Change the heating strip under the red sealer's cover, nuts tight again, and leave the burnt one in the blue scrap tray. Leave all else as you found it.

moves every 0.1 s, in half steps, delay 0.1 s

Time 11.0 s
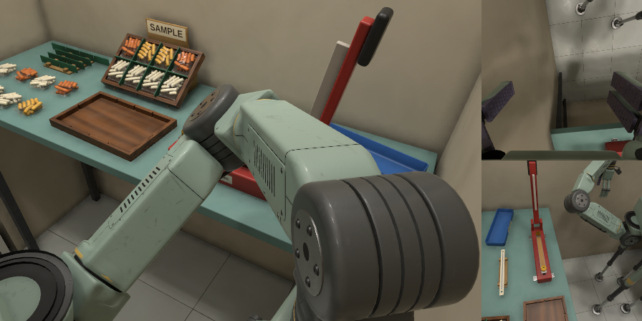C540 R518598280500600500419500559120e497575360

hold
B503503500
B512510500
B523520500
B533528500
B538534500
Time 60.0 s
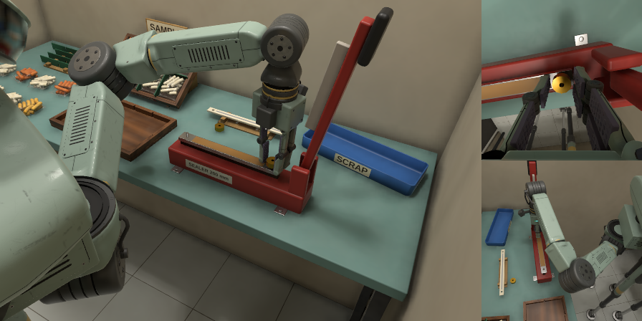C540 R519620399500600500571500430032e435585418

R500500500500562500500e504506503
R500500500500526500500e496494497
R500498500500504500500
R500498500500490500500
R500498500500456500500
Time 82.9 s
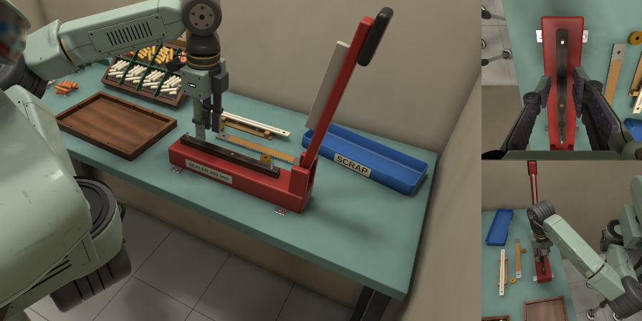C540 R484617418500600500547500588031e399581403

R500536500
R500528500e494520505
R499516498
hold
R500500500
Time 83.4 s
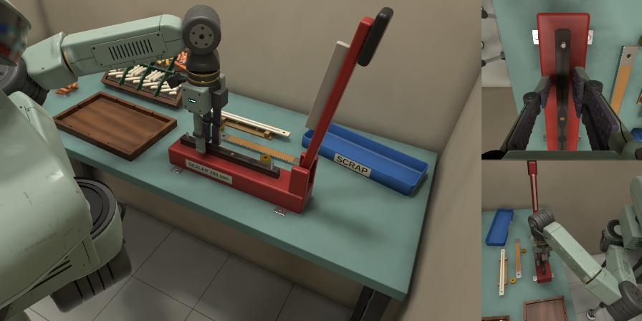C540 R484623418500600500547500588031e398584404

R500500500500500500481
hold
hold
hold
hold
hold
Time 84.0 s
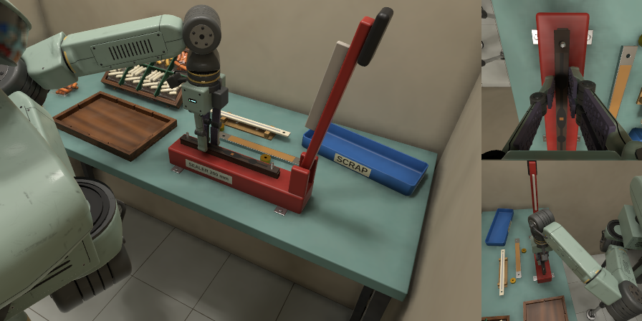C540 R484623418500600500547500588018e398584404

R499500498500500500492
hold
hold
hold
R499488498
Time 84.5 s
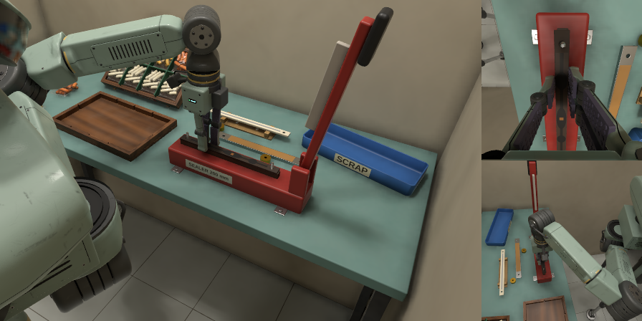C540 R484623418500600500547500588017e398584404

R500474500
R501454502
R505446509
R517458527
R529480548
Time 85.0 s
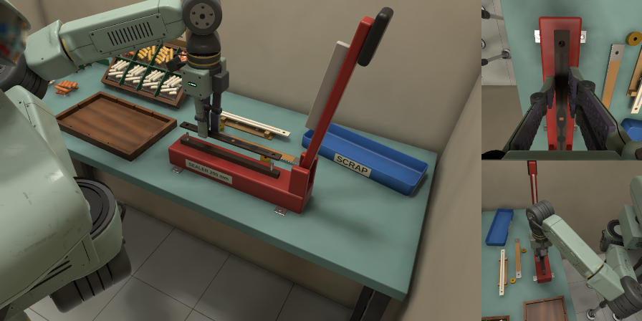C540 R485613419500600500547500588017e400580403

R542494573
R551498584
R559500591e574506538
R561502587
R569506581502502499500
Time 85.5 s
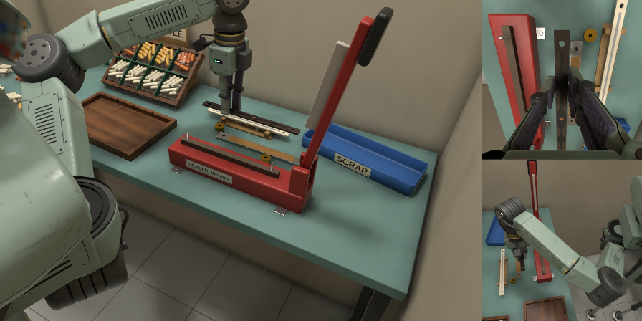C540 R497612439500600499547501588017e415579410

R578506572502504499500
R589508558504506498500
R597510544504508498500
R602514523504510498500
R608516504502512499500
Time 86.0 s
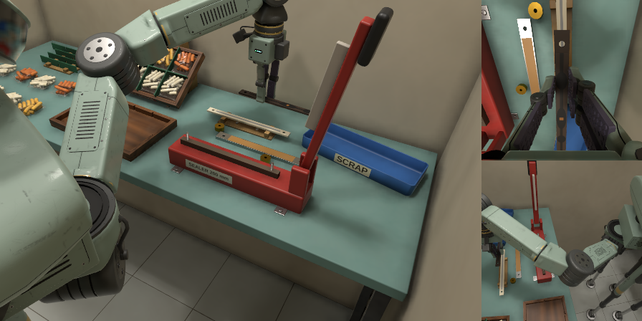C540 R519614455500600499551501586017e440580417

R604518487502512499500
R602518474502514499500
R592516465502512499500
R578514464502510499500
R553510472502508499500
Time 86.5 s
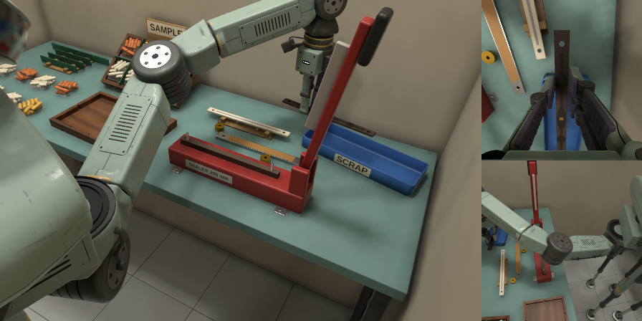C540 R545618450499600500561501580017e465583415

R534508482
R516504492499502498500
hold
hold
hold
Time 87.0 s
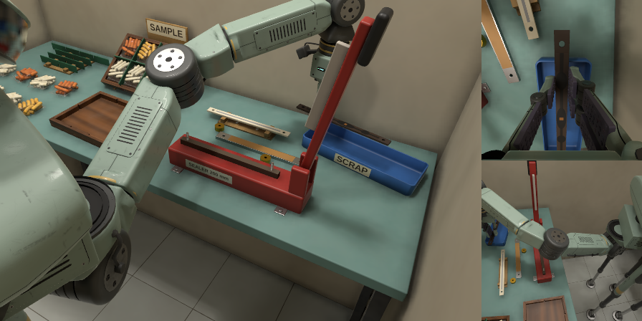C540 R552619446500600500563500578017e471584414

R506502495
R518504486
R534506475
R546510467
R549522463
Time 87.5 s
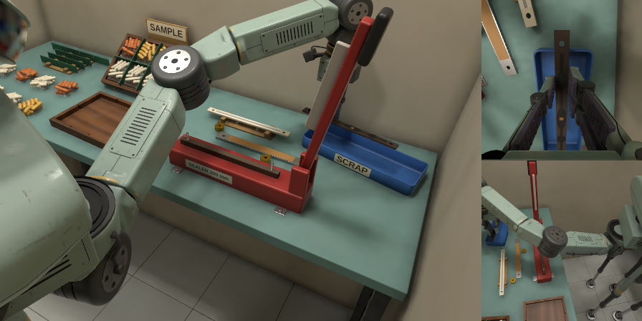C540 R557620443500600500563500578017e474584413

R541536470
R524552481
R510560493
R500552500
R500536500
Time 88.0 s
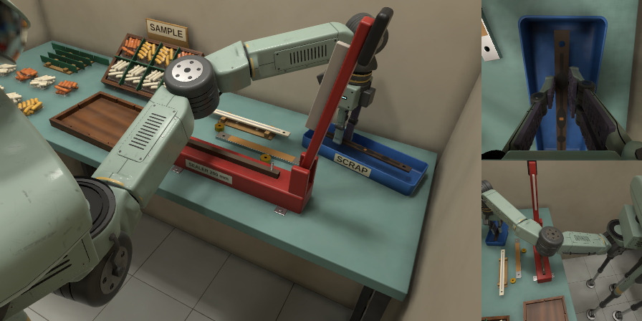C540 R564632437500600500563500578017e479589413

R500524500
R500518500
hold
hold
hold
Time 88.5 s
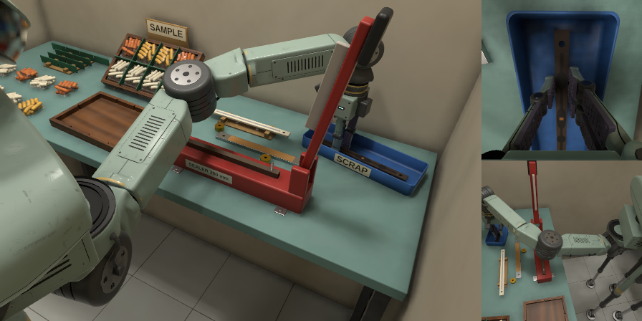C540 R564637437500600500563500578017e478591414

R500500500500500500514
hold
hold
hold
hold
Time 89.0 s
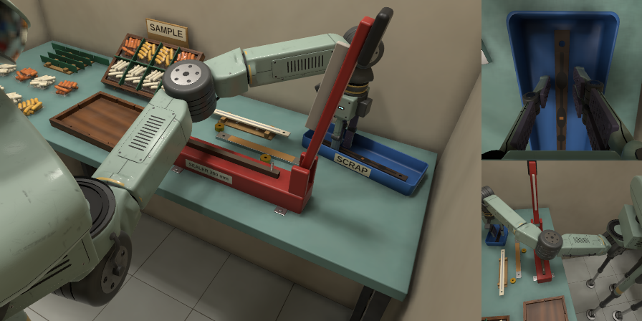C540 R564637437500600500563500578031e478591414

hold
R500494500500502500500
R500480500
R495460498500512500500
R487442498500528500500
R467440493500542500500e474480502
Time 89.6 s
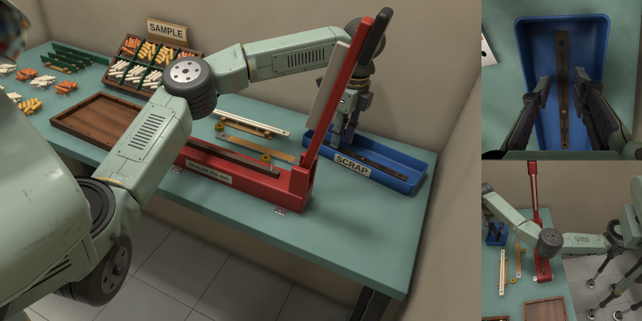C540 R563632437500600500568500573031e478590414

R440456484500552500500
R415474479500556500500
R400490473500556500500
R392498471498556501500
R390502471499554503500
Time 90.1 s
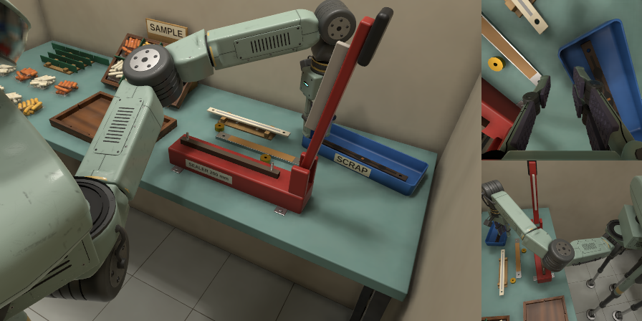C540 R543623432501600501594499533032e460586417

R390502471499554503500
R388500471498556501500e391506498
R385500470496558502500e385500488
R385502470496556502500e391502480
R397510470498552501500e398498472
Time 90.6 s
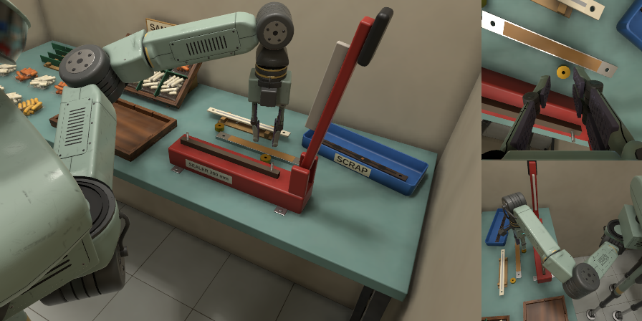C540 R514623424501600501599499483031e430587418

R411524476498544501500e409506473
R437532483499532503500
R469534492499516503500
R487532496497506504500
hold
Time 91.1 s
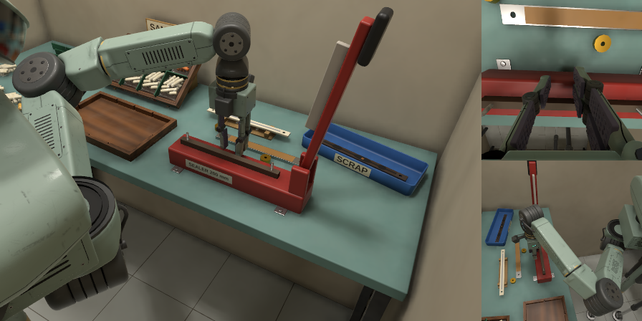C540 R498626420502600501590499456032e411589413

R491532496498502505497
hold
hold
hold
hold
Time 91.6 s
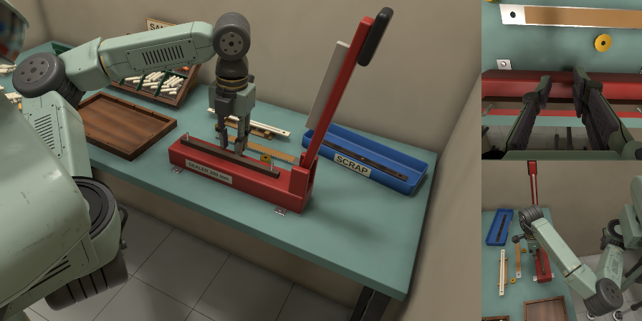C540 R498627420502600501590499455031e411589413

R494518497
R492504497497500504500
R494482501499496503500
R496462509501490502500
R500464525500476500500
R501486531500470500500
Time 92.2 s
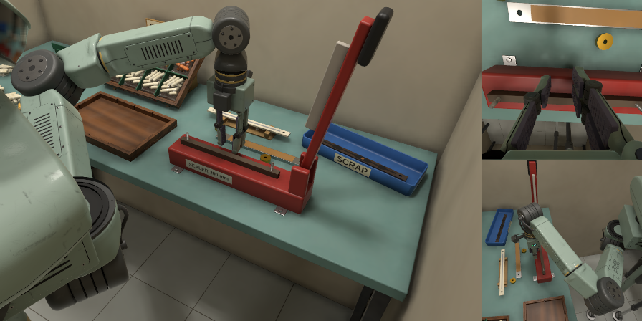C540 R497623421500600500591500458030e411587412

R499500521500480500500
hold
hold
R499500507500494500500
R499500516500486500500
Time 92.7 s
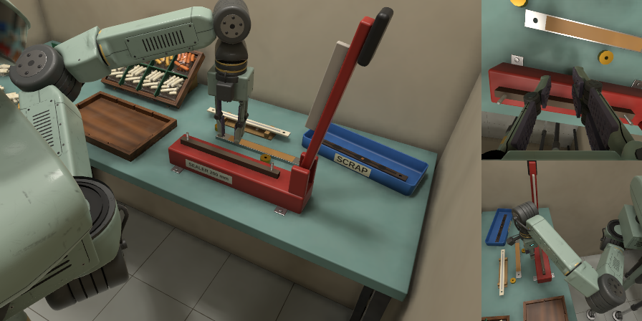C540 R497621425500600500596500471030e411585411

R499502528500472500500
R499502541500460500500
R497502551500452500500
R497502556500448500500
R497504556501446502500
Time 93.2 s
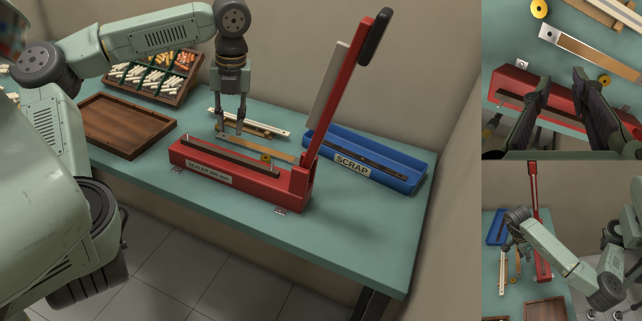C540 R497621433500600499600500499030e412582411

R498504557503444501500
R498502557502446499500
R497502558502446499500
R496502556502446499500
R498504557503444501500
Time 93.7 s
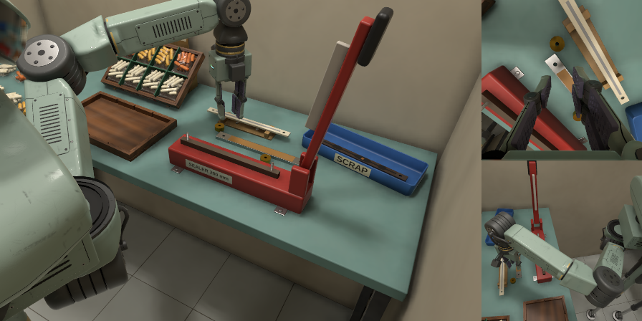C540 R496622448500600499588500547030e416579411

R499504555501446502500
R497508556500448500500
R497522547502456499500
R497534538502464499500
R499536521502480499500
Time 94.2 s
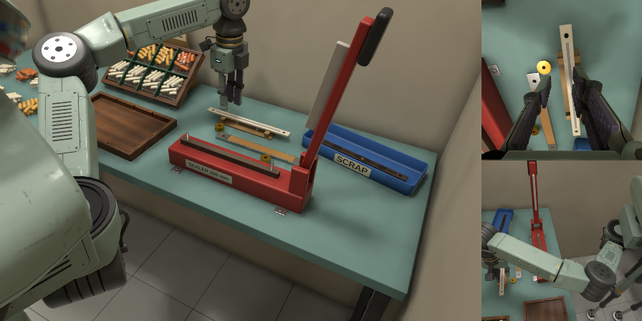C540 R495624463500600499556501583030e422579413

R500530509502492499500
R499518503
R500506500
hold
hold
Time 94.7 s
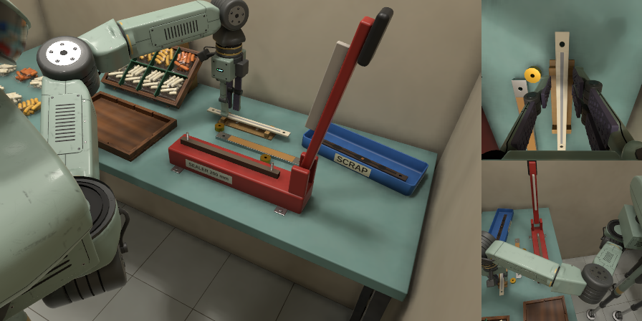C540 R495631466500600500547500588030e422581414

R502508499
R502514499
R502516499
R500514500
R500510500
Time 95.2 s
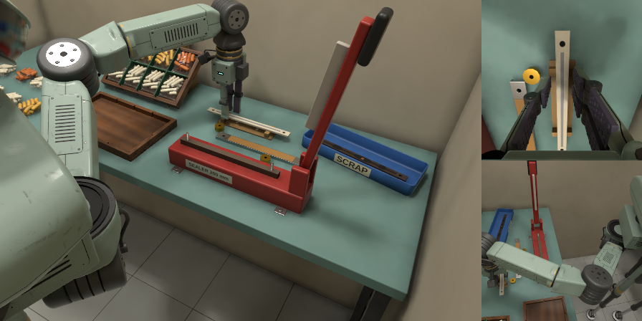C540 R495633466500600500547500588030e422582414

hold
hold
R500500500500500500482
hold
hold
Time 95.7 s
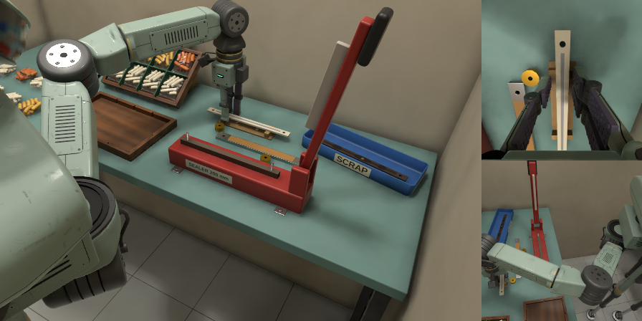C540 R495634466500600500547500588027e421583414

hold
hold
hold
R500500500500500500492
hold
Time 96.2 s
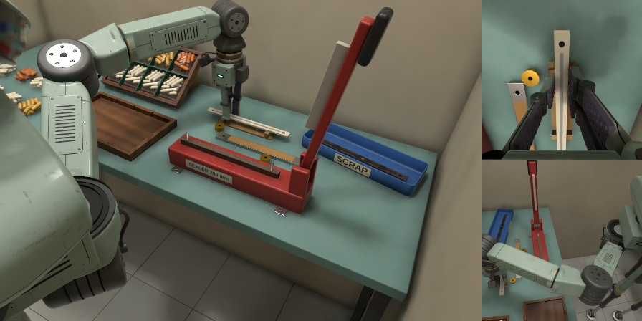C540 R495634466500600500547500588018e421583414

hold
hold
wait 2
R500488500
R500472500
R501444497
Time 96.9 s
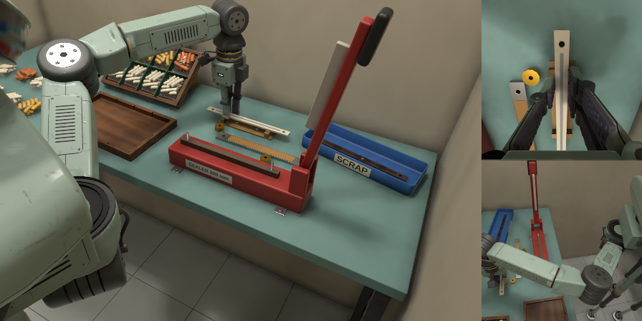C540 R495632466500600500547500588017e421582414

R498424492e511474492
R493414474
R488422452
R483448423e461488482
R477474404e445508486
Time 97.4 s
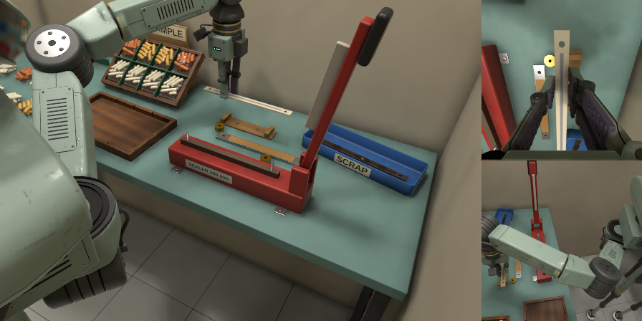C540 R494613458501600501547499588017e421575410

R475492396e440524489
R474498394e445520486
R474502394496500502500e450512481
R473504397e455512483
R478510410e460514485
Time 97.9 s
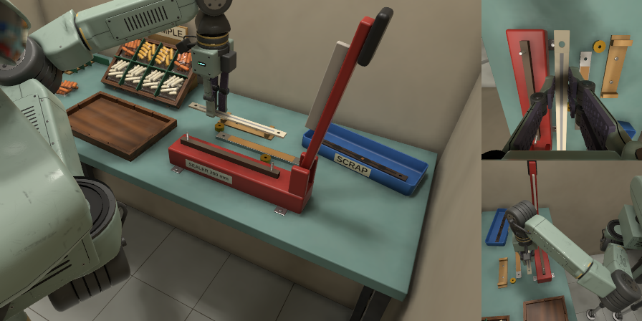C540 R487611431500600501548499588017e406578405

R484516430e468510487
R492524459e480510492
R497526481e488512499
R499518494
hold
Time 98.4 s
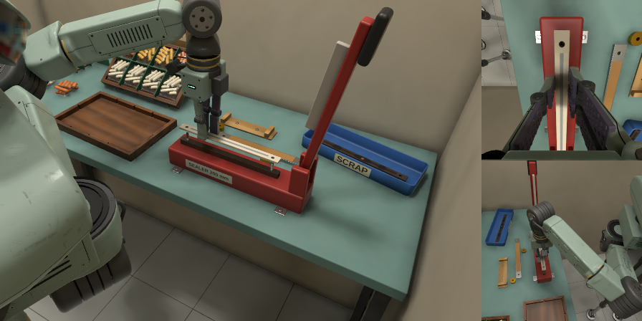C540 R484616418500600500547500588017e399580403

R500500500
hold
R500502500
R500506500
R500510500500498500500
R501512502
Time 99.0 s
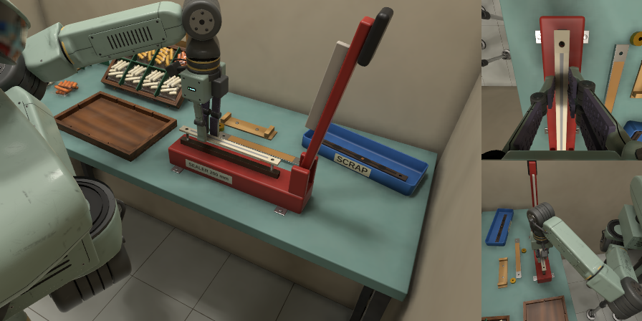C540 R484617418500600500547500588017e399581403

R500512500
R500512500
R500510500
R498510501
R498512501
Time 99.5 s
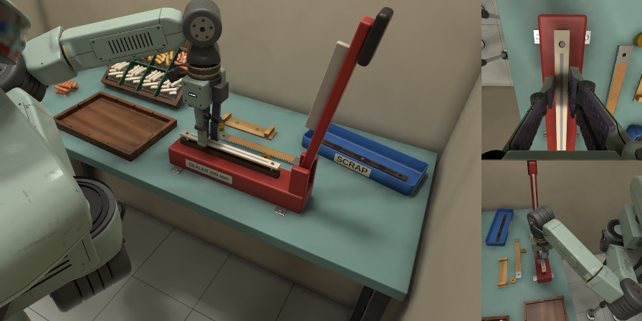C540 R484620418500600500547500588017e398582403

R500512500
R502512499
R500510500
hold
hold
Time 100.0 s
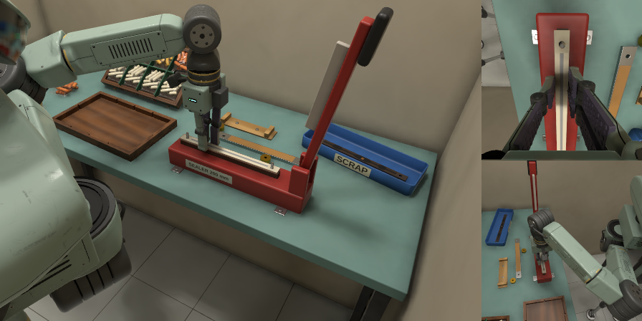C540 R484623418500600500547500588017e398583403

hold
R500500500500500500521
hold
hold
hold
hold
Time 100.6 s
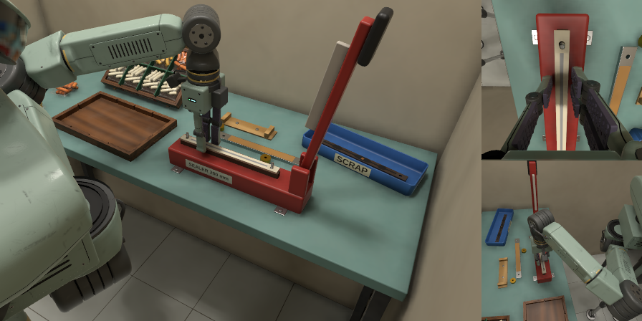C540 R484623418500600500547500588030e397583403

hold
R500496500
R500484500
R505470504
R511460512
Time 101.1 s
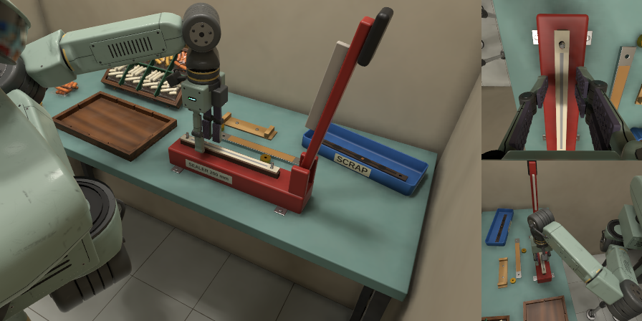C540 R484622418500600500547500588039e398583403

R525462530
R545476551
R558494569e568498535
R565504577e574504538
R559520571e567510533
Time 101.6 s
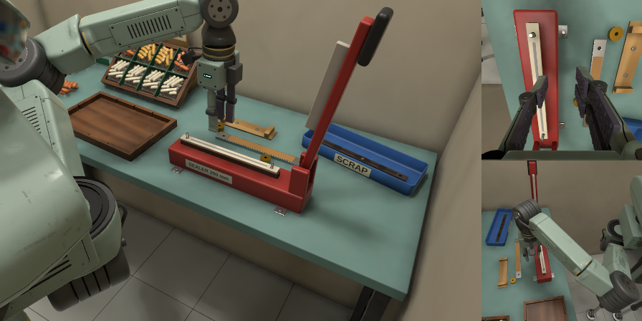C540 R492614428500600499547501588039e409579408

R550542557e551518528
R533564537e525530523
R517576520e505536518
R504574507
R498552501
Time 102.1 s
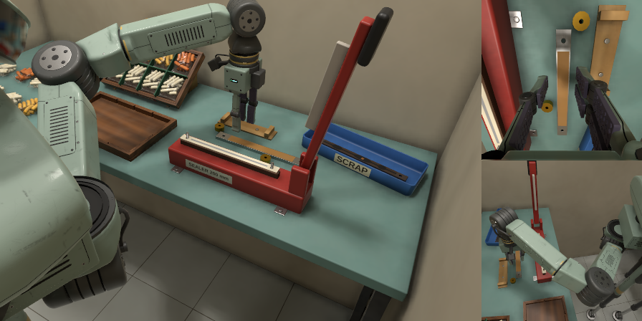C540 R503626441500600499547501588039e420585415

R500530500
hold
hold
hold
R500508500
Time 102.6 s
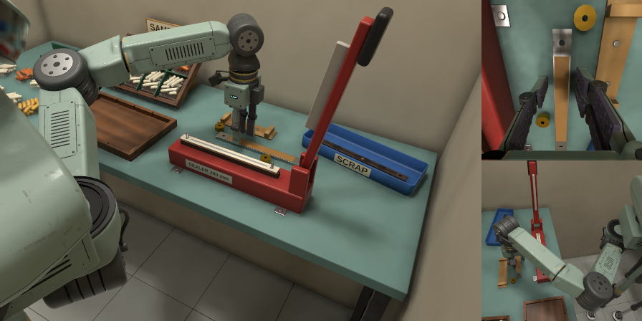C540 R503634441500600500547500588039e418588416

R500516500
R500520500
R500518500
R500512500
hold
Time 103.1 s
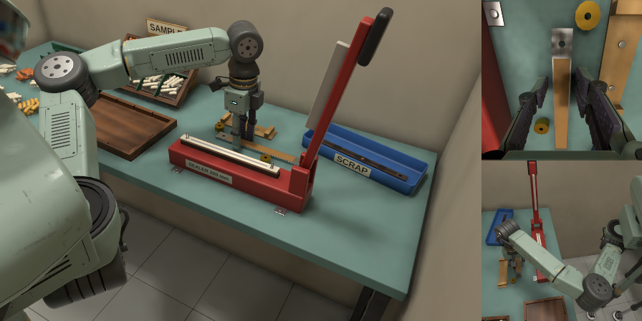C540 R503638441500600500547500588038e418590416

hold
R500500500500500500481
hold
hold
hold
hold
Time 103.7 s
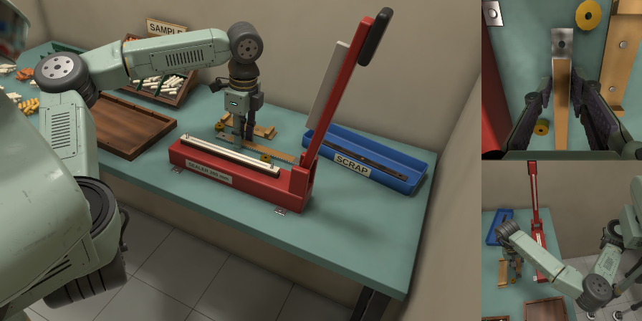C540 R503638441500600500547500588025e418590416

hold
hold
hold
R500500500500500500490
hold
hold
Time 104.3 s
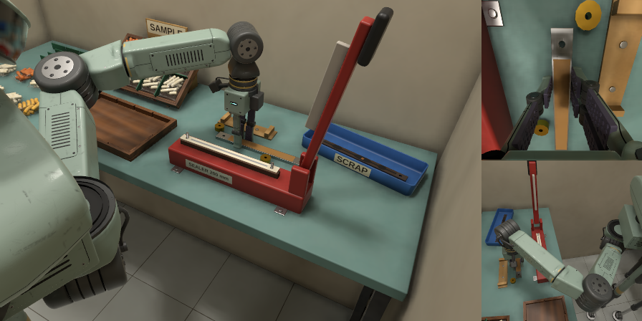C540 R503638441500600500547500588025e418590416

hold
hold
R500488500
R500472500
R500448500
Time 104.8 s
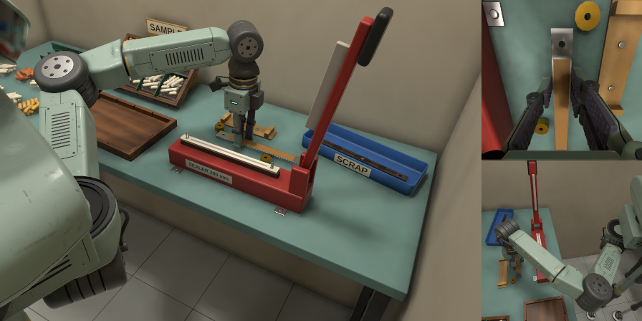C540 R503637441500600500547500588025e418590416

R499426498
R493410490
R483406480
R466424461e475470477
R452448442
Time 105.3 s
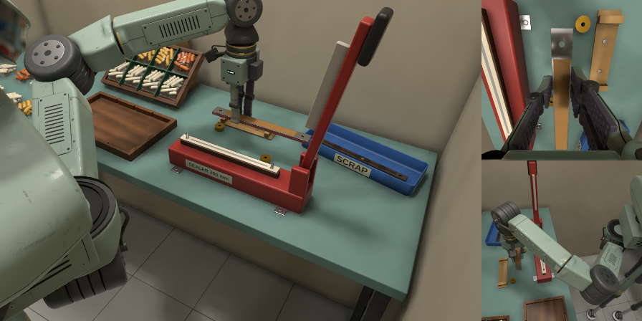C540 R501616438500600500547500588025e419580412

R439476430
R434492426
R442508433
R456518446
R475524470
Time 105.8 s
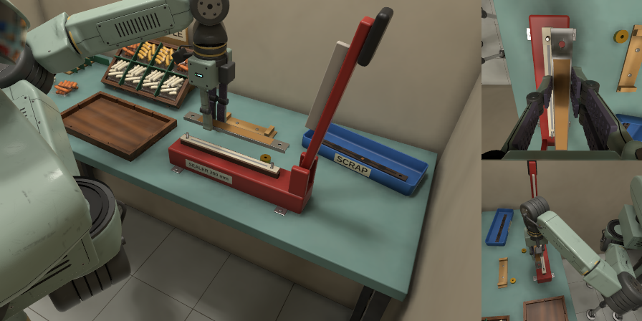C540 R486612421500600501547499588025e403577404

R489526488498502501500e488520502
hold
R500506500
hold
hold
R500502500
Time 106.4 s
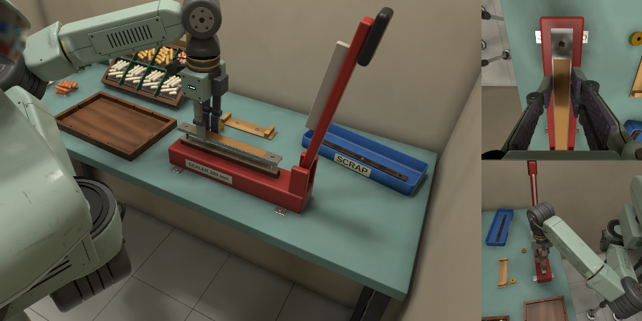C540 R484616418500600500548500588025e399580403

R500506500
R500510500
R500512500500498500500
R500512500
R500512500
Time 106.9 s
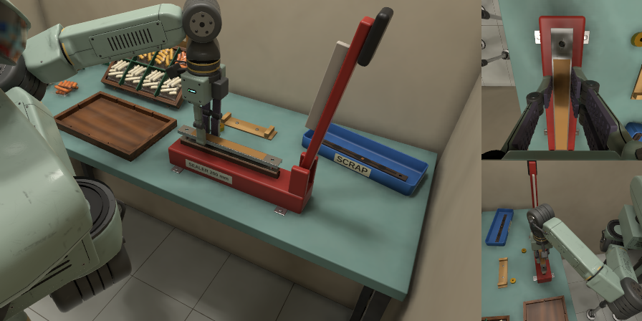C540 R484618418500600500547500588025e399581403

R500512500
R500512500
R500510500
R500510500
R500510500
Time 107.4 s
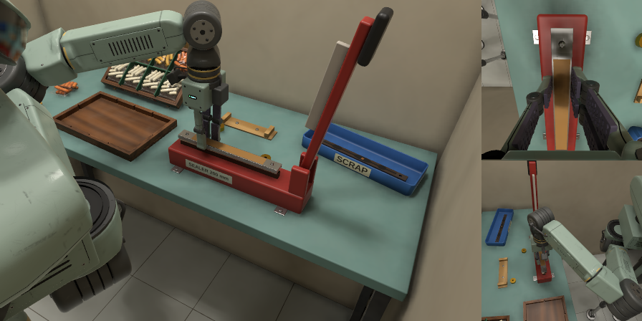C540 R484621418500600500547500588025e398582403

R500508500
hold
hold
R500500500500500500514
hold
